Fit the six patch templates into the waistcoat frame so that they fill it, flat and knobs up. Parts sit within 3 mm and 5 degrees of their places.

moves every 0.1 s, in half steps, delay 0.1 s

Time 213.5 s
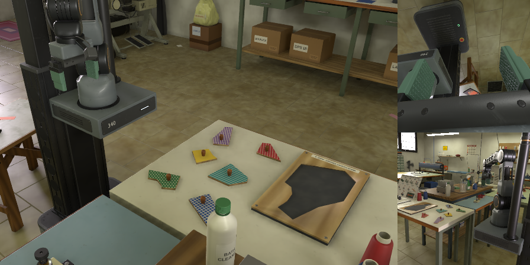C530 R420599486500600501440501420094e408535569

hold
B504500503
B515500511
B530501522
B543501532
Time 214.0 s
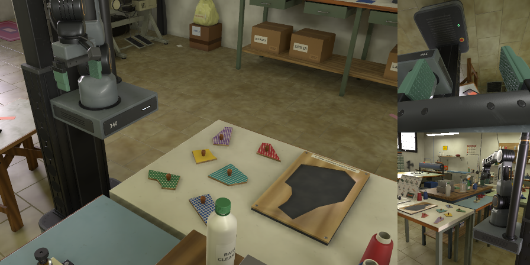C530 R428598484500600501443501418094e413534566

B553502538
R502500500 B559502542
R504500499 B561502544
B559502541
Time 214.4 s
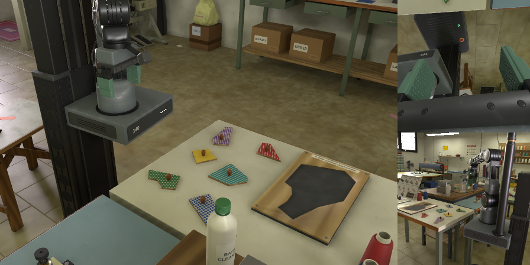C530 R460599475500600501453501412094e435535555

B552502537
B541501530
B528501519
B513500508
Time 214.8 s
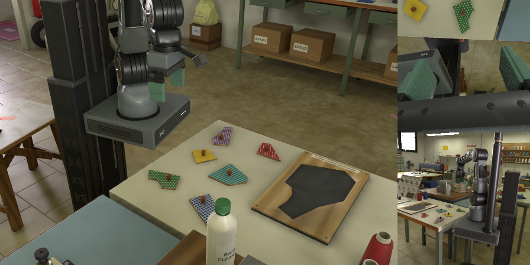C530 R485599472499600501461501408094e453535549

R496500501
hold
hold
hold
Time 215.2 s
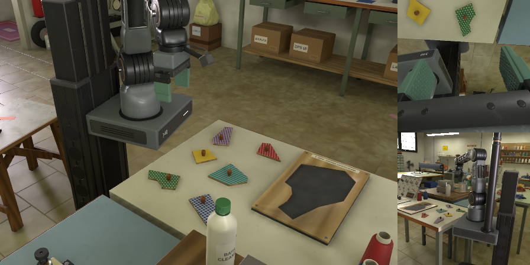C530 R485599471500600501461501408094e453535549

hold
R503510508500498500460
R509524517500496502460
R515540526501494504460
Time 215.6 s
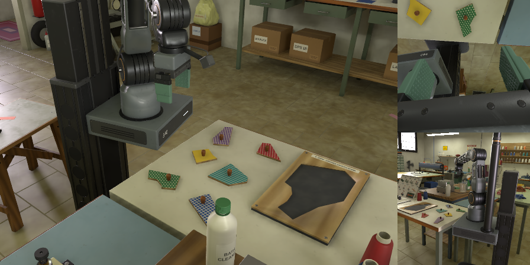C530 R486601473499600501462500407094e453534549

R520552535503492504500
R526568546503490504460
R532582555501486506460
R532588559501486506463
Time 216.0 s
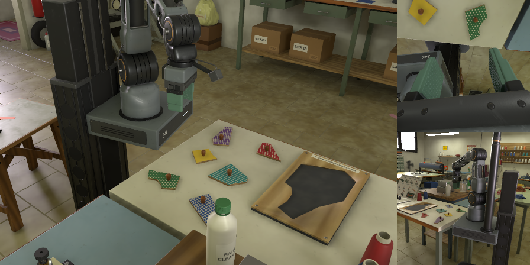C530 R491615482495600502469500405057e453534550

R534588559503486506500
R532588559503486506500
R532586559501486506500
R532588557501486506500
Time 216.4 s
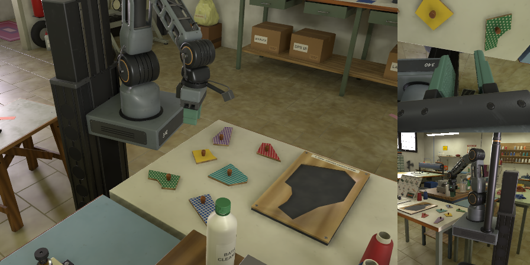C530 R497633495490600502479500402029e458535547

R529588554501488506500
R526582544501490504500
R520570533500492502500
R512560520
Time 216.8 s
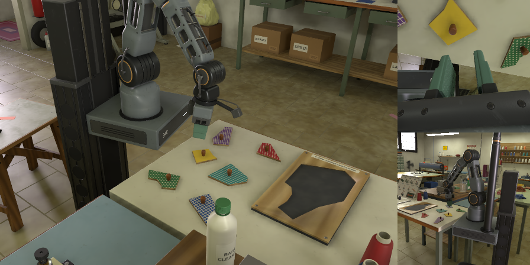C530 R503651505487599501487500401029e467538541

R506548511500498500500
R503534506
R502520502
R500508500
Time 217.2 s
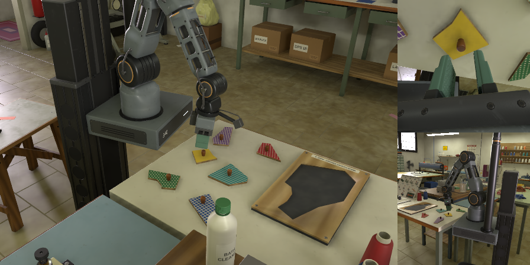C530 R504658506486599501488500401029e472540538

hold
hold
hold
R500512502
R501524506
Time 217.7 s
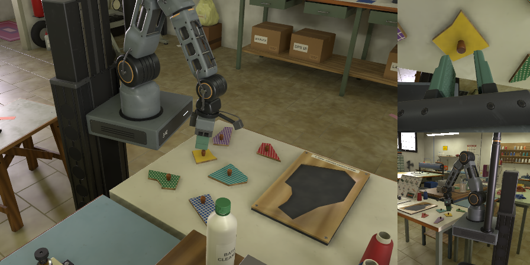C530 R504659506487599501488500401029e473540537

R501534504
R500534502
R500526500
R500516500
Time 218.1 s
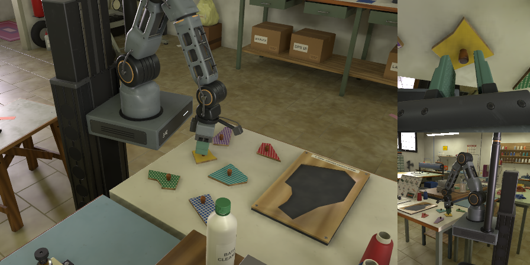C530 R504665507486599501488500401029e477543534

hold
hold
R500500500500500500470
hold
hold
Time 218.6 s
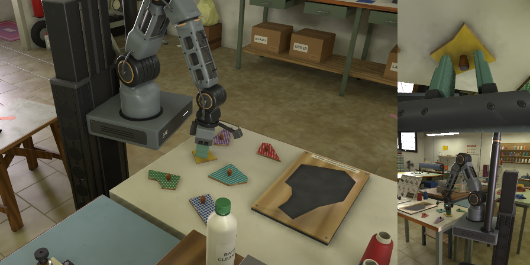C530 R504667507486599501488500401029e478543533

hold
hold
hold
hold
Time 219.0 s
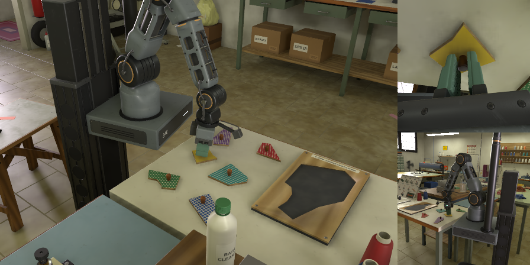C530 R504667507486599501488500401013e478543533

hold
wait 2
R500486500
R502470498500498500500
R507452491500492500500
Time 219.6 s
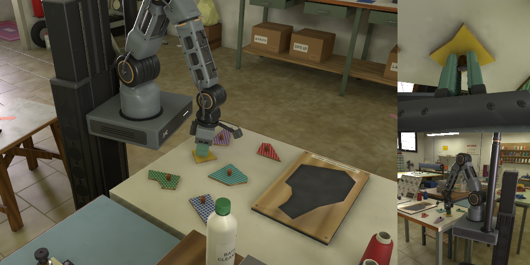C530 R504665507486599501488500401012e476542535

R517444479500484500500
R539450457500466500500
R558464435500448502500
R568480422500436502500
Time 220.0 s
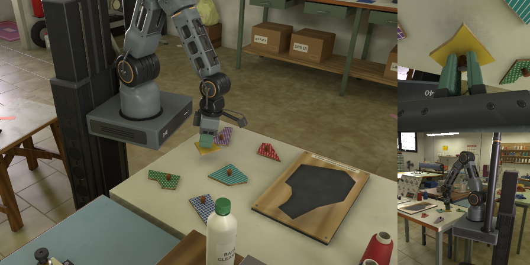C530 R509655501487599499506500400012e475541536

R570492421500434500500
R570498423498436498500
R570500421498436498500
R570500421498436500500
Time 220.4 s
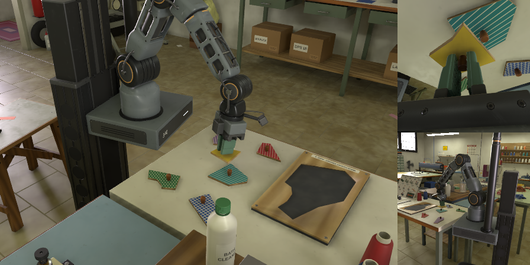C530 R524653484488599493551500414012e483548528

R572502421498436500500
R572502423500436498500
R572500421500434498500
R570500423500436498500
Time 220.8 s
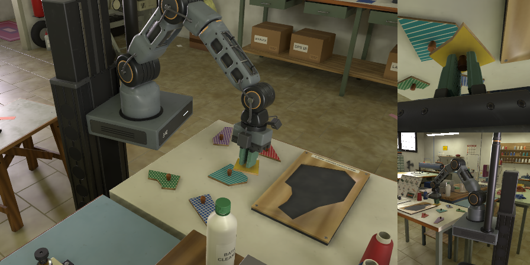C530 R539653468493599489584500446012e491558519

R570500425498436500500
R572502423498434500500
R571504427500438498500
R562510435500444498500
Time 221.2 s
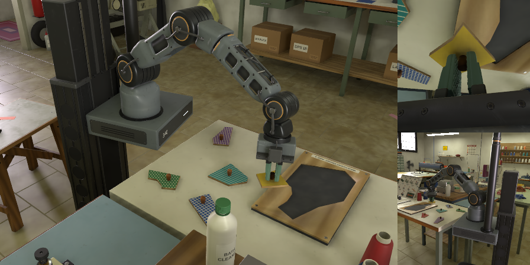C530 R554653452498599487599501490012e499573511

R553518444500452498500
R536528461498468498500
R521534478498482498500
R510530490500490500500
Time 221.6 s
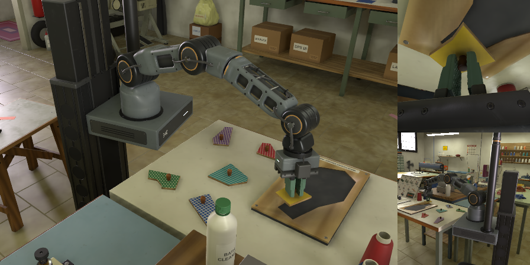C530 R564658442503599487598500520012e503588505

R503520495
R500510500500500500500
R500504500
hold
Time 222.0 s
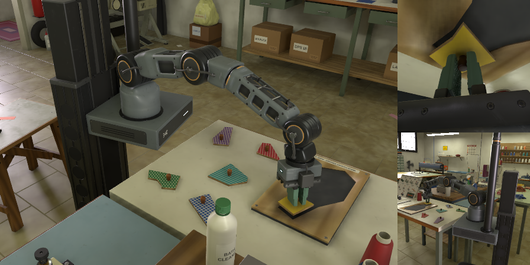C530 R564661441503599487597500522012e504591505

R500500500
hold
hold
R500502502
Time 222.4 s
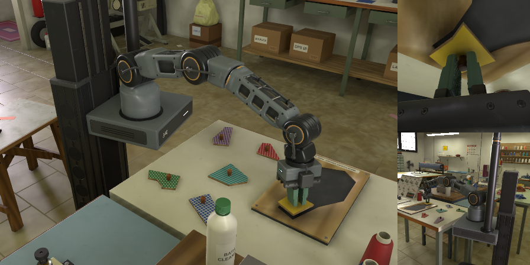C530 R564661441503599487597500522012e504591505

R500504502
R500508502
R500510502
R500510502
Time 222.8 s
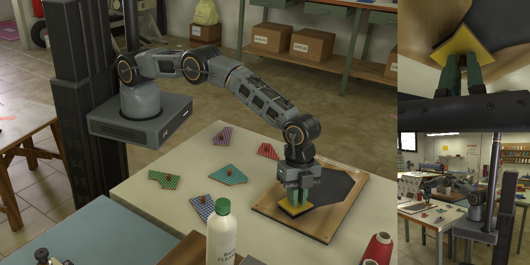C530 R565662441503599487597500522012e504591505

R500508500
R498508498
R498508498
R498508498
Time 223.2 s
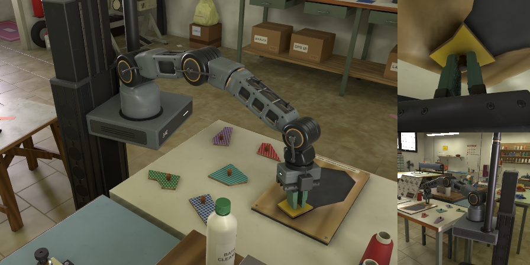C530 R564664441503599487598500522012e504592504

R498508498500500500518
hold
hold
R496506501
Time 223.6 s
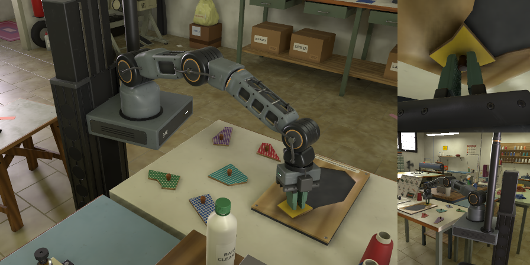C530 R564665441504599487598499522013e504592504

hold
hold
hold
hold
R500486500
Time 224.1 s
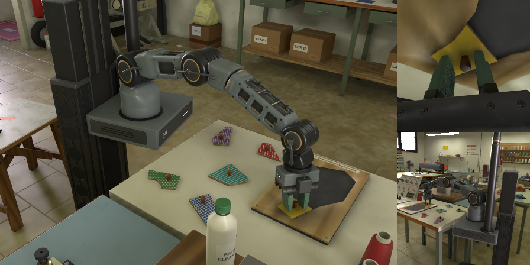C530 R564666441503599487598500522030e504592504

R498472500
R484460503502504500500
R464460504504506501500
R433468509508510501500
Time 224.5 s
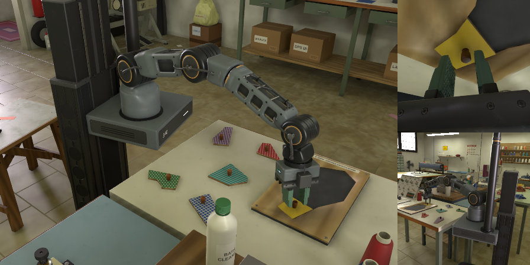C530 R562660442503599488598499520030e501585505

R409482513513514502500
R395492516514518502500
R395500516514518502500
R393502516514518502500
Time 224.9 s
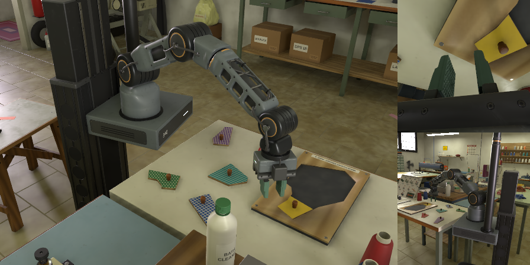C530 R543656444502600496600499510030e491570506

R395500516515516504500
R395498516514516502500
R397500515514516502500
R409502513512514500500
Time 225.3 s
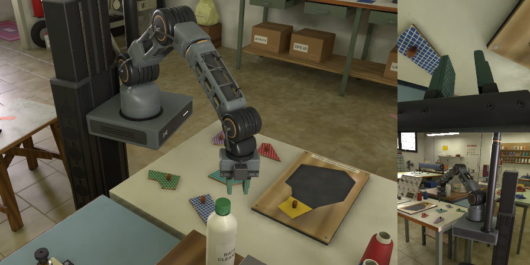C530 R521656448501600506600499498030e480561506

R423506511510512500500
R441512508508510501500
R456518505506508501500
R478520504
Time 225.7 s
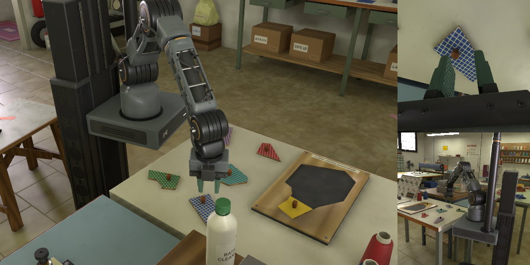C530 R506658450502599513599499489030e474559505

R490516502
R498508500
hold
hold
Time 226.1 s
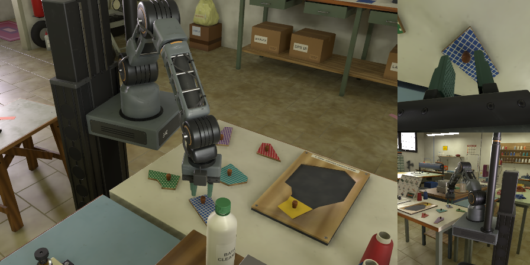C530 R504660450502599513599500488030e474560505

R504510501
R505520503
R504526501
R502526500
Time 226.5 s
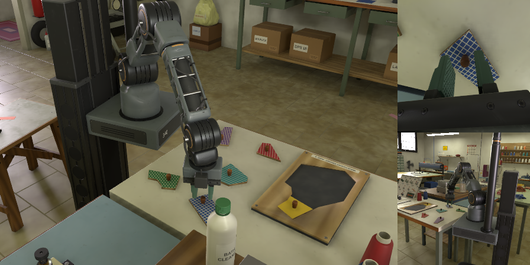C530 R504664450502599513599500488030e475561504

R500522500
R500514500
R500506500
hold
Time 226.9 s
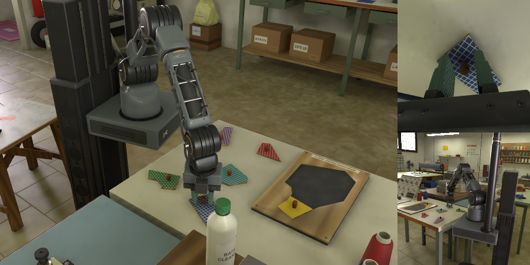C530 R504667450502599513599500488030e475563502

hold
R500500500500500500470
hold
hold
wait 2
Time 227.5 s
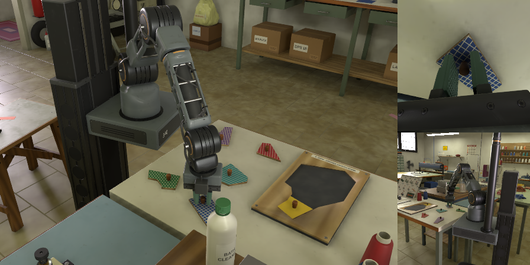C530 R504667450502599513599500488013e475563502

hold
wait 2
R500486500
R502468502500502500500
R513450504500512500500
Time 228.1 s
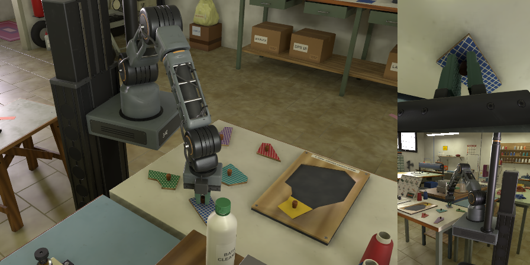C530 R504665450502599514599500488012e475561503

R525442506502526500500
R546450508502544500500
R561466512500560500500
R571480514500568500500
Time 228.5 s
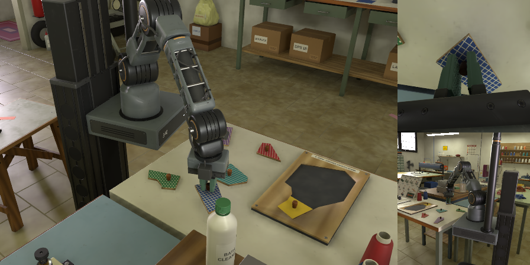C530 R511655452505599513594500465012e476558508

R571490514500570498500
R569498513500570498500
R569500513500570498500
R569500513500568500500
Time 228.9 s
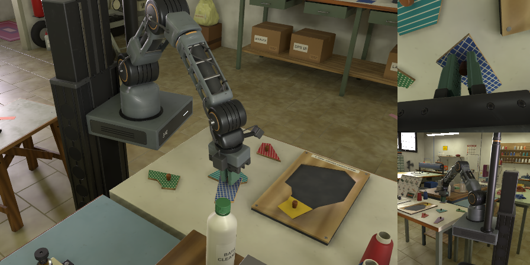C530 R526653455511599509565500424012e481558510

R569498513500570500500
R569498513500570500500
R567500513500570498500
R567500511500570498500
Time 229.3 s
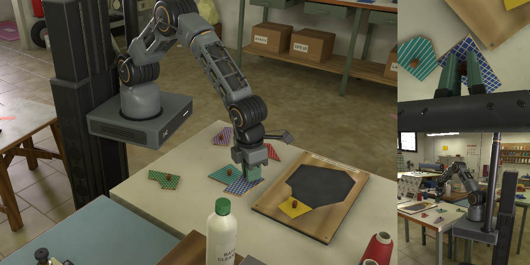C530 R540653457513599502521500402012e488560512

R567500511502570498500
R567500513502570500500
R567498513500570500500
R567500513500570500500
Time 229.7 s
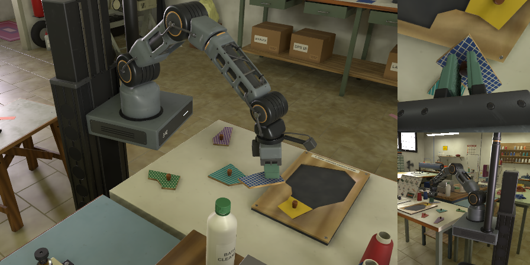C530 R555653460512599496471500404012e495565514

R565500513500570498500
R565500511500570498500
R565500513500570500500
R565504513502570500500
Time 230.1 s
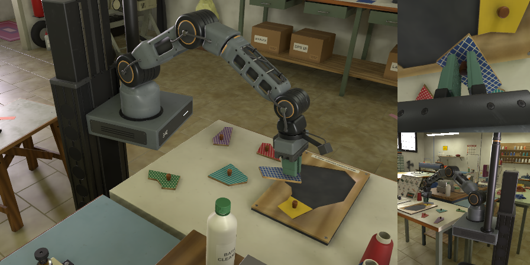C530 R568653463509599490428499430012e503572516

R563508514502568500500
R557512511500560500500
R548518510500552498500
R534528508500538498500
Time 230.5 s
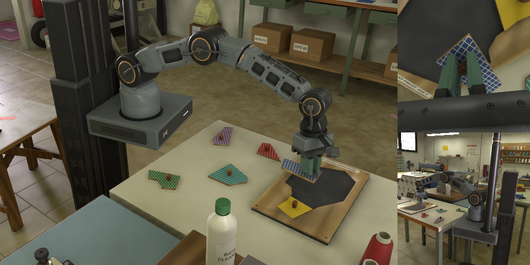C530 R581655465503599487405499469012e511586517

R521534505500526500500
R511530502500512500500
R504520501
R500508500
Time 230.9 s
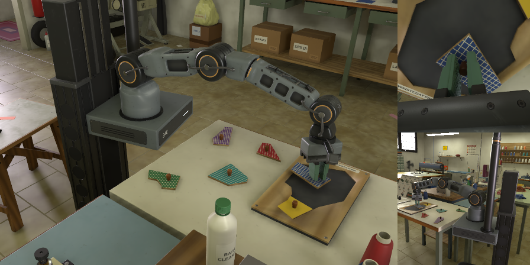C530 R585661466501599487401499485012e514593517

R500504500
hold
hold
R502502500500502500500
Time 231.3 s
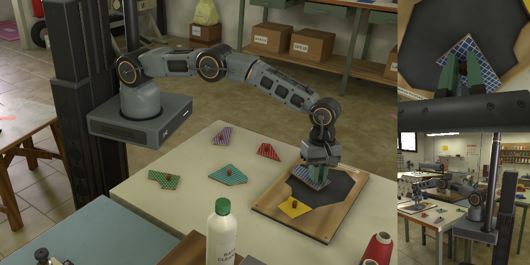C530 R585662466501599487401499485012e514593517

R504506499
R502508500
R500508498
R500508498
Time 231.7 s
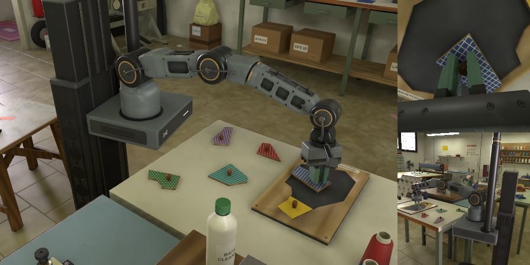C530 R585664466501599487401499486012e514595516

R500510500
R500508502
R498506502500498502517
hold
